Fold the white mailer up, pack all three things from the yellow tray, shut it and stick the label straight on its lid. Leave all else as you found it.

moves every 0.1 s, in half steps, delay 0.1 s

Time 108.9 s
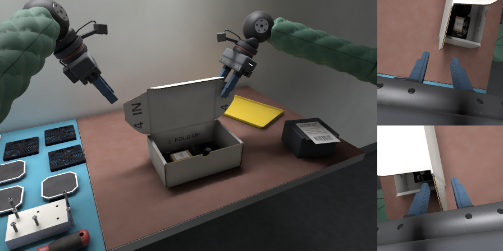C531 R522584439452585478458500591040e668571428 L451575407545587520542500409040e442547271

R525504506503500495500 L533554509e500524520
hold
L503496497
hold
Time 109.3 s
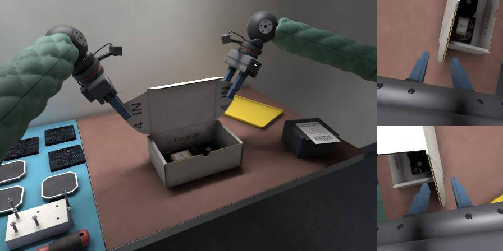C531 R525585440454587479458500591040e671570428 L456585409545587521542500409040e441552271

hold
hold
R504496499
R504496499
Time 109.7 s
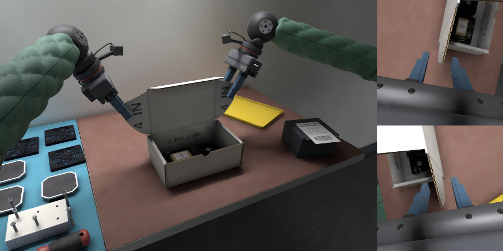C531 R526585441455587479459500591040e671570428 L456585409545587521542500409040e441552271

hold
hold
R516498503 L515496505500502500500
R527498506500502500460 L524496511500504498460
R521498505 L520496511
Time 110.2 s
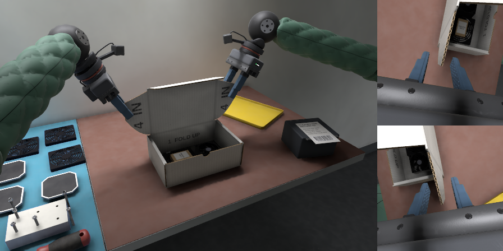C531 R528585441455587479459500591040e672571428 L458585410546587521541500409040e442552272

L510496502
hold
R502496498
hold
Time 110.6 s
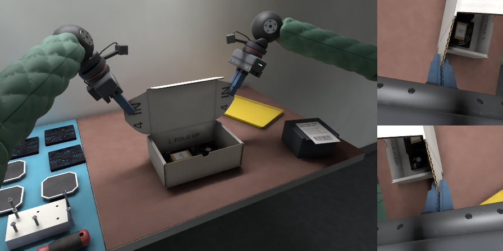C531 R529585442454587480459500591002e674571429 L459585411546586520540500408002e442552273

hold
R504496499
R505496497500504500500 L502498498500496500500
R506498489500522500500 L506500491500478500500
R508500483502542500500 L512502484500458500500e493498468
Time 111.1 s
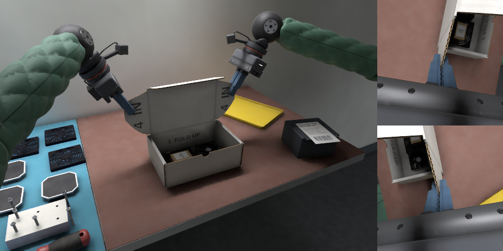C531 R529585442454587480461500592002e674571429 L459585411546586521541500409002e442552273

R507500477502550500500 L515502479500448500500
R505500477500550500500e513478499 L516502481498448500500
R502500480500552500500 L518502485498448500500
R500500482498552500500 L519502488498448500500
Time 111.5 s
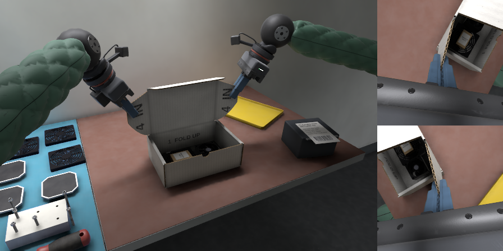C531 R530585437450586498495499600002e681567428 L462585407536586536570501429002e440551261

R498500479498554500500 L521502488498446500500e500486480
R496500479498552498500 L523502489498448500500e503478486
R494500478498550498500 L523502491496450499500
R492500480498552498500 L524502493496450499500
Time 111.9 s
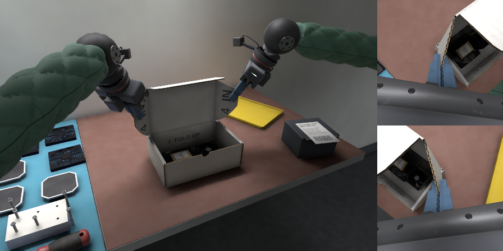C531 R529585433452586518534500594002e680560428 L466585405519586548593500462002e439548253

R490500481498552498500 L526502495498448500500
R490502481500550500500 L525502497498450500500e508476520
R491504477505550503500e444476492 L528506494506448501500e507478516
R492510472513552507500 L531510490514448503500e504486509
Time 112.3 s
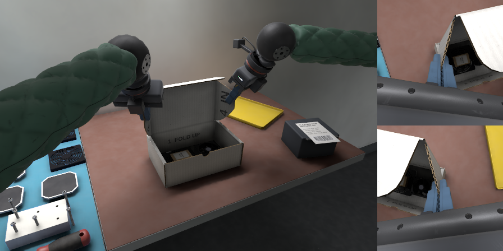C531 R527585429462586535568500573002e672554426 L470585404499585552600500501002e441543252

R492512470518550512500 L531514488521450505500
R492516470521550515500 L531516488526452504500
R493516476521542517500 L527518489526460502500
R496516479521530517500 L523518489526470504500
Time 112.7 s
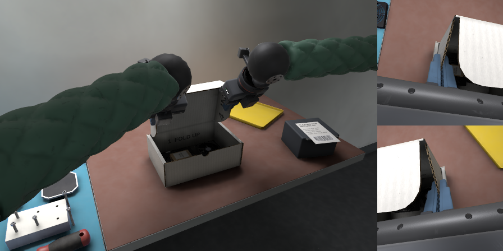C531 R525588423473575560591500542002e661549424 L476588401474575561592500540002e441542252

R502518482521516515500e470506496 L517520487525484506500
R506518483524508513500 L513520486525492509500
R508518483525500509500 L509520486522500511500e492532490
R509520486525500509500 L507522485522502511500e492534488
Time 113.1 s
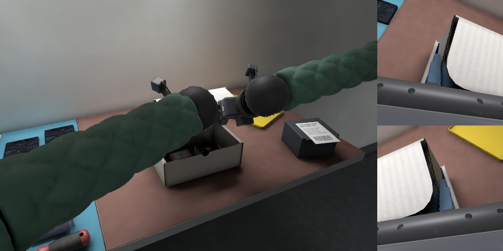C531 R524592419473559577596506529002e656549423 L480591399461558571585494552002e440547251

R507520487524500511500 L507522487522500511500e492536492
R506520489524500511500 L506524489523500509500e493536494
R506522491526500512500 L506524491525500509500
R508520493525498509500 L506522491520502511500
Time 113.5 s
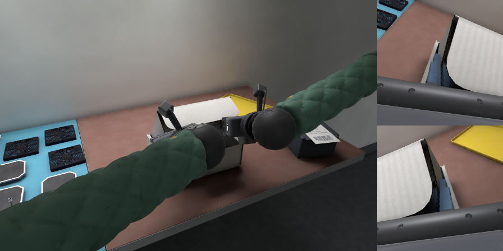C531 R526597416469539587595508530002e653550423 L481596396456538581586492550002e438555247

R511516496521488496500e500496500 L498518489508512518500
R516510501518480485500e518478500 L494512490499522522500
R512504501509486488500 L495506493495516515500
hold
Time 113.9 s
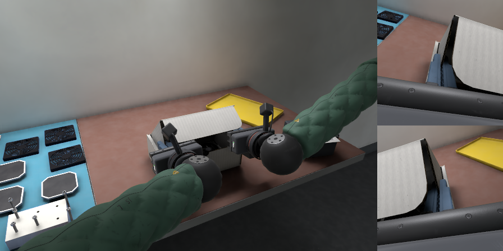C531 R527601416461523589592501540002e655548423 L480600394460523589591499541002e437562241

hold
hold
L502502500496500499523
hold
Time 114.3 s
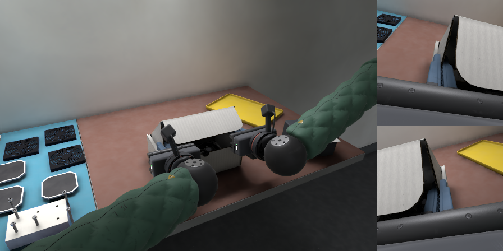C531 R528601415460523589591499541002e655548423 L480600394461523589592501539002e437562240

L502500500
hold
L510490482
L523482450
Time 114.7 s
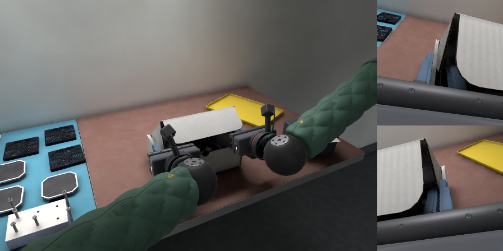C531 R528601416460523589591499541002e655548423 L480601394462524589592502539025e437562240

L514476434500500500505e503508441
L488474440
L469470454491508502506
L467464464476522507500
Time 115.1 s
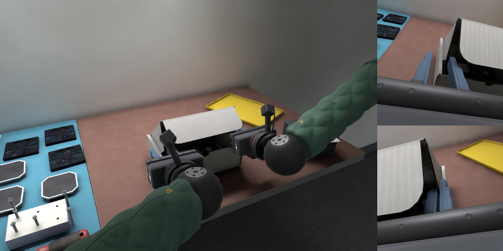C531 R528601416460523589591499541002e655548423 L480596381462525589592502539036e437564227

L476456476467532511505
L491450496467534511500
L502446511465534511506
L506444518463536512500
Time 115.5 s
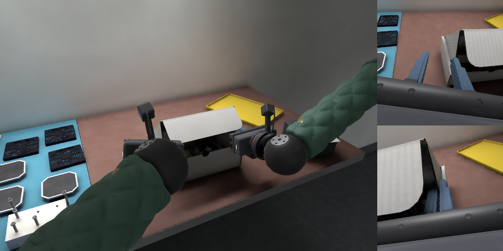C531 R528601416460524589591499541002e656548423 L475587378480544588598516514047e440564213

L508444520463536512500
L511444523461538512505e499440561
L519444527458542513500e499436578
L532450530456544515506e505424597
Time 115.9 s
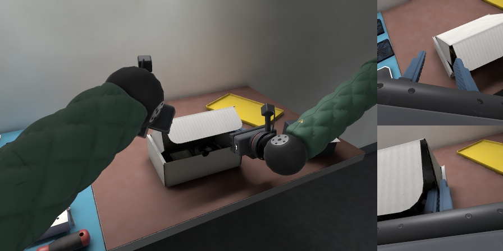C531 R528601416460523589591499541002e656548423 L476575383498567574595524480052e440552220

L546466533456544515500e511420609
L556480535456544515505e517422618
L558492533456542515500
L561496532456542515505
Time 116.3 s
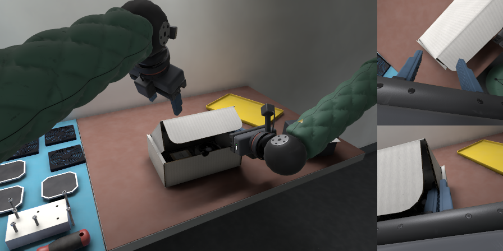C531 R528601416460523589591499541002e655548423 L486569390510588546579521442063e443535242

L561498532456542515500
L559504531456542513506e545450633
L557512529456542513500e551458632
L547528520464536513505e543480614
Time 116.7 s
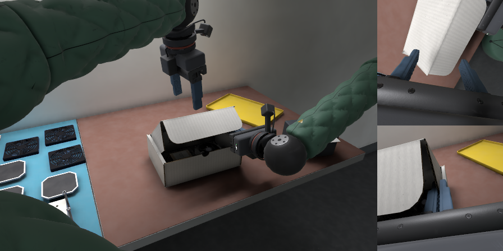C531 R528601416460523589591499541002e655548423 L499570398510599511554504416074e451522269

L532548511475524511500e525502583
L520558500487512505506e509516551
L515564497e501524533
L511548496503500503496
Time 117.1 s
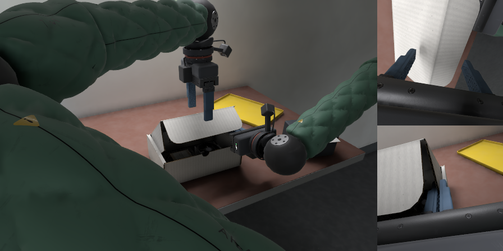C531 R528601416460523589591499541002e655547423 L505582400504600492539492409085e457520286

L507526497511500506500
L504510499511500505500
L502500498508500502500
hold
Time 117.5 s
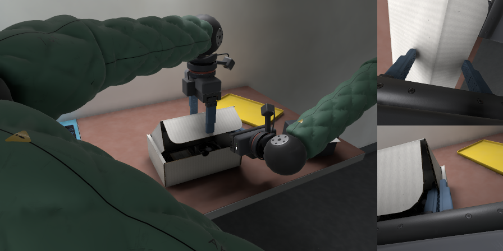C531 R528601416460523589591499541002e655548423 L506588400501600499539498408085e455522285

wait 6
L502498498
hold
hold
R502500498498500500523 L500498498
hold
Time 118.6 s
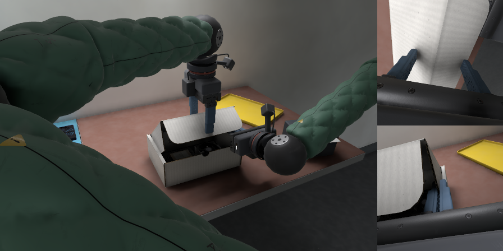C531 R528601416460523589591499541002e655548423 L506588400501600500540499408081e455522284

hold
hold
R508492490
R518484473
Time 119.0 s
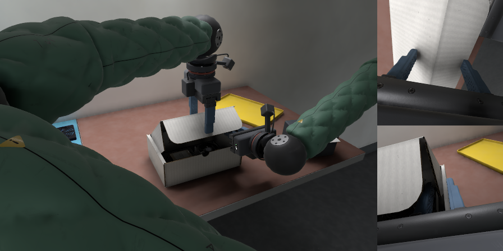C531 R528601416460524588591499541025e655548423 L506588400501600500539499408081e455522284

R525480460e498492498
R528480457
R531490472
R539508498
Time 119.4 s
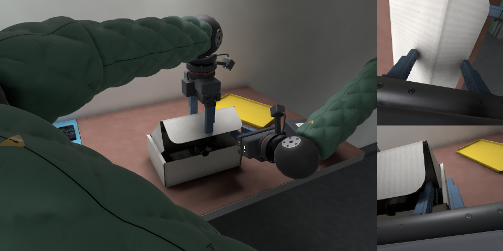C531 R532598408460524588591499542025e656545423 L506588400501600500539499408081e455522284

R534518512e527514508 L504498499
R516520510
R503518505
R499518504
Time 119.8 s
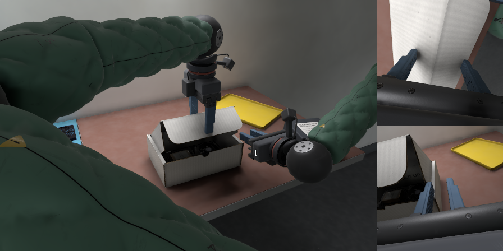C531 R538601409460524588591499542025e660547424 L506588400501600500540499408081e455522284

R500512502 L502500500507500504500
L501506504520500511500
L499510506530500515493e490504479
L499512506532500515500e490506479
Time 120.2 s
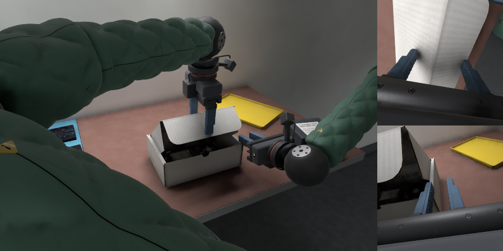C531 R538603410460523589591499541025e660549424 L506589400497600507540507408081e454523282

L498510508530500513487e490510481
R502506500 L500508508525500509500e492512488
L501510506523500509494e493512492
L501514506519500508495
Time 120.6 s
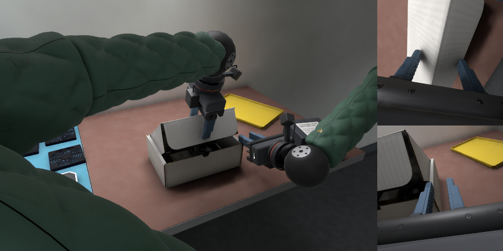C531 R538603410460523589591500541025e660549424 L505591402488595528538531413068e452523276

L502516502517500508497
L502518498513500507500
L503520495509500504500
L503520495505502503500
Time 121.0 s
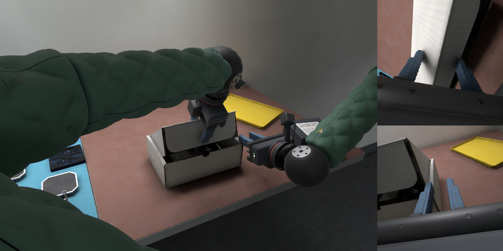C531 R538603410460523589591500541025e660549424 L505595402483590540536544418059e450525273

L503518497500500500500
L503518497489500495500
L503514497481500494497e507500526
L503510497477500491500e508496528
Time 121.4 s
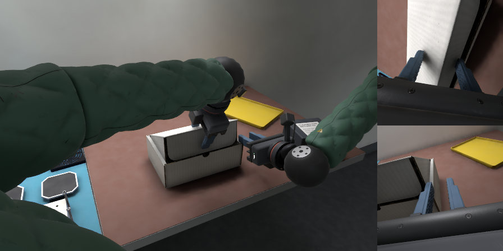C531 R538603410460523589591500541025e660550424 L505598401483590541536544418059e449527273

L503506497481500492500
R502506498499500496500 L502504498491500496497
hold
hold
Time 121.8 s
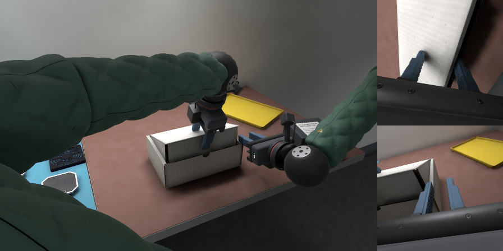C531 R538603410460523589591499541025e660549424 L506600400487594531537533413054e450526276

hold
L507506487477500491519
L511510476460500485517
L510516482470500487500
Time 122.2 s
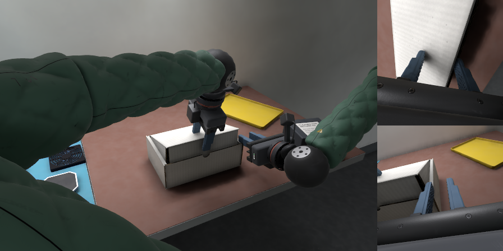C531 R538603410460522589591499541025e660549424 L506601399491597521539523411054e451526277

L508518490487500495516
L503520495494500499500e504508519
L503522497e504508519
L502518498496500499500
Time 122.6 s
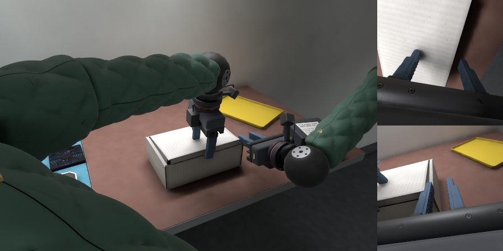C531 R537603410460522589591499541025e660549424 L507605397495599512539513409070e451527280

L502514498
L502512498
L502510498
L502512498
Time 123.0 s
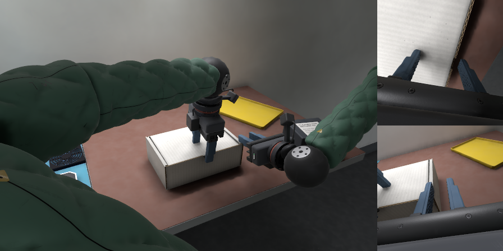C531 R538603410460523589591499541025e660549424 L507607397495599511539512409070e451528281

hold
hold
R513482497498500498505e512490501 L502496498497500497496
R526458493e525470497 L502480498497500497492
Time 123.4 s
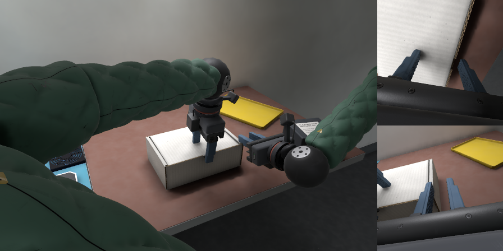C531 R538603410460523589591499541025e660549424 L507607397495599512539513409070e451529281

R542448495499500494500 L502466500496496499500
R554458497501500486500 L502458500498488500496
R564474498505504468500e534458493 L498460508498470498500e511482515
R564490496508506453500e514446485 L491466514499452496496e516480522
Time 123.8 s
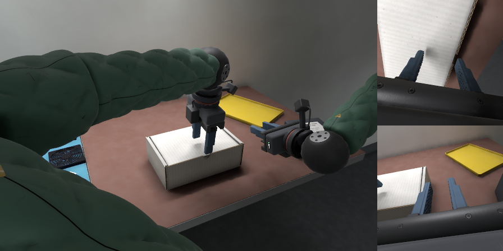C531 R547595409462526589591491541030e668542423 L507601398495599510546511412058e452527281

R563500491510506445500e500444482 L486472517499444496500e515484526
R564504487510506443500e494450482 L485478521497444495496e516488530
R564504487510508443500e488452481 L485478523497444495500e518488532
R565506485510508445500e481448475 L487478524498444498496e516490530
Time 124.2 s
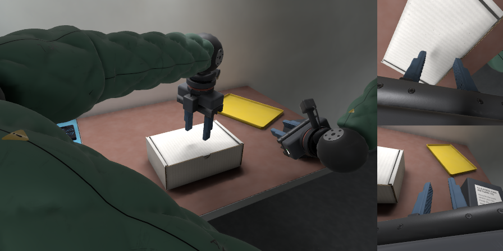C531 R561595407478531592580452535030e670528419 L503596402496600506578507438050e455521283

R565506481508506442500e465410454 L484478525498442498500e516490530
R565504483508506442500e450380430 L485480523499444496496e516490530
R565502483510508443500e449406436 L483480521499444496500e516492530
R563504483510508445500e450434446 L485480523499444496497e518494532
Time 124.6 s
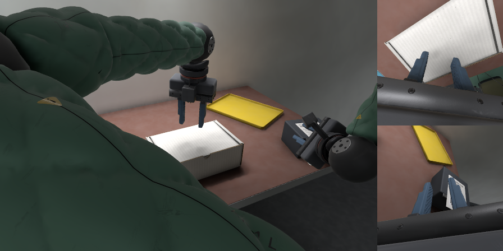C531 R575596404495529595554420527030e664508409 L499592408497600503597504477042e458518287

R565508485508508442500e437428433 L484480527498444498500e518494532
R567506486510508443500e428428425 L484480525498444498496e518492532
R565504483510506443500e419436419 L485480523499444496500e518494531
R561504485510506447500e419448421 L485480521499448496500e516496530
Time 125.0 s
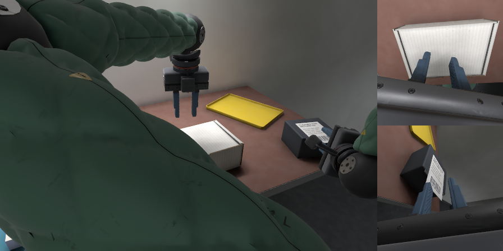C531 R589598401511521597516403519030e652491394 L495588413499600501598501521035e462514291

R539500490505506468500e447474454 L493486513500468498500
R515500495501504488500e478498489
hold
hold
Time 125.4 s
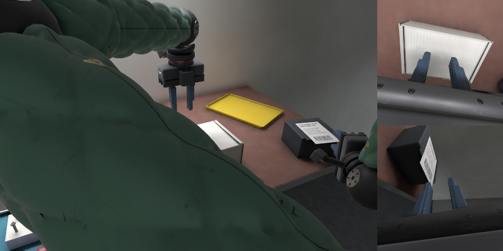C531 R595598399517515597496401515030e641483382 L493586416501600501592499540035e464512293

L502496498500500500500
hold
hold
R501498496
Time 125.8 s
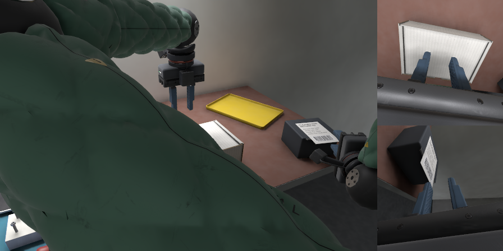C531 R595598399518515597496401515030e641483382 L493586416501600501592499540035e464512293

hold
R500498498
hold
hold
R503516507
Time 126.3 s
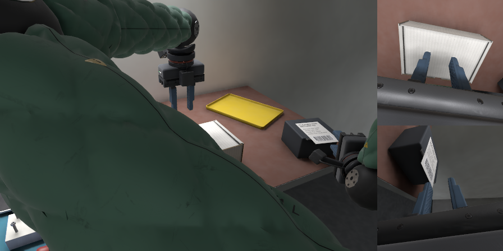C531 R595599399518515597497401516030e641483382 L493586416501600500592499539035e464512293

R504532517502500502500
R504532528
R503522533
R504510540
